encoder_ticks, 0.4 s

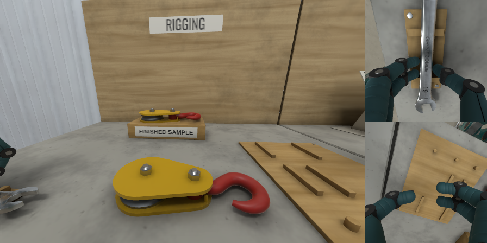R joints 76 90 -49 110 -76 100 107, 400 -360 159, -1 0 -100, -41 91 0, 29, tips 0 -24 129, 12 22 130, -12 22 130. L joints 67 98 -66 128 -88 75 44, 337 356 21, 0 1 -100, 100 -6 0, 20, tips 0 19 145, 12 -18 147, -12 -18 147. Torso joints 477. Base. Head 4 14. Camera 201 6 173, 97 7 -24, 7 -100 0
2915,3075,1493,3297,1185,3182,3260,29,0,-24,129,12,22,130,-12,22,130,2810,3160,1302,3504,1049,2901,2553,20,0,19,145,12,-18,147,-12,-18,147,477,0,0,2048,2093,2208

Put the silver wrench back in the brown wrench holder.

2915,3075,1493,3297,1185,3182,3260,29,0,-24,129,12,23,130,-12,23,130,2810,3160,1302,3504,1049,2901,2554,35,0,27,145,12,-26,147,-12,-26,147,477,0,0,2048,2092,2208
